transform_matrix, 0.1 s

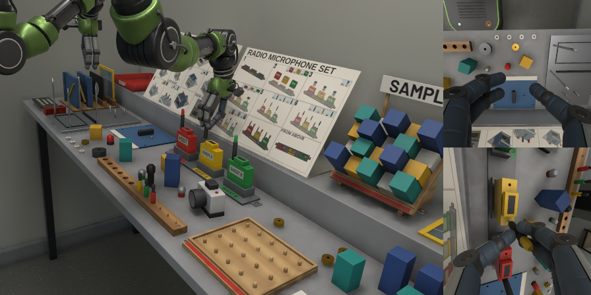R 549 39 149, -39 -7 -92, -90 -18 40, 1, tips 0 -10 145, 12 8 146, -12 8 146. L 328 399 272, 0 -1 -100, 10 99 -1, 31, tips 0 25 145, 12 -23 147, -12 -24 146. Base. Camera -111 -848 501, 59 73 -36, 79 -60 8
right matrix: 0.191 -0.901 -0.390 0.549 -0.982 -0.176 -0.074 0.039 -0.002 0.397 -0.918 0.149; gripper: 0.001; thumb: 0.000 -0.010 0.145; index: 0.012 0.008 0.146; middle: -0.012 0.008 0.146
left matrix: -0.994 0.105 -0.004 0.328 0.105 0.994 -0.005 0.399 0.004 -0.006 -1.000 0.272; gripper: 0.031; thumb: 0.000 0.025 0.145; index: 0.012 -0.023 0.147; middle: -0.012 -0.024 0.146
base: 0.000 0.000 0.000

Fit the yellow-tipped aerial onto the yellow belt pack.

right matrix: 0.192 -0.918 -0.347 0.548 -0.981 -0.181 -0.063 0.038 -0.005 0.353 -0.936 0.147; gripper: 0.000; thumb: 0.000 -0.004 0.143; index: 0.012 0.005 0.145; middle: -0.012 0.005 0.145
left matrix: -0.994 0.105 -0.004 0.328 0.105 0.994 -0.005 0.399 0.003 -0.005 -1.000 0.272; middle: -0.012 -0.023 0.146
